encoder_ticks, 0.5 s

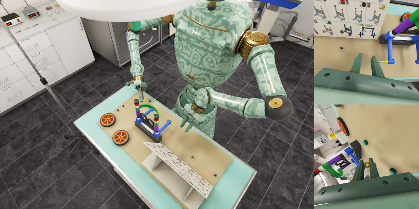R joints 29 62 -70 109 -4 1 -28, 414 -176 59, 52 71 -48, -47 -23 -85, 15. L joints 90 48 -119 131 49 -79 -64, 430 172 129, 52 -9 -85, -17 -98 0, 27. Torso joints 300. Base. Camera 878 424 958, -44 -44 -78, -69 73 -2
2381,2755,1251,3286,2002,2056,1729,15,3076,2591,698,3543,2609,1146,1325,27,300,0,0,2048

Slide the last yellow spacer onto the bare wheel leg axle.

2292,2665,1367,3182,1981,2257,1676,0,3075,2591,698,3543,2609,1146,1326,27,300,0,0,2048
